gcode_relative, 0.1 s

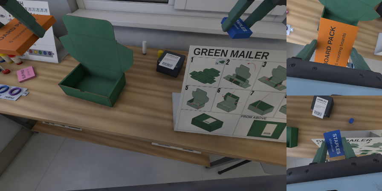R 508 -245 1088, 38 0 -93, 1 -100 1, 39. L 508 250 1092, 36 -9 -93, -24 -97 0, 88. Base. Camera 218 -5 1205, 62 -4 -79, -6 -100 0

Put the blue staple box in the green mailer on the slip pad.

T1 G91 G1 X0.0 Y0.0 Z0.0 A0.0 B0.0 C0.0 S27.1
T2 G91 G1 X0.0 Y0.0 Z0.0 A0.0 B0.0 C0.0 S76.1
M100 (base) -0.1 17.3 -0.8
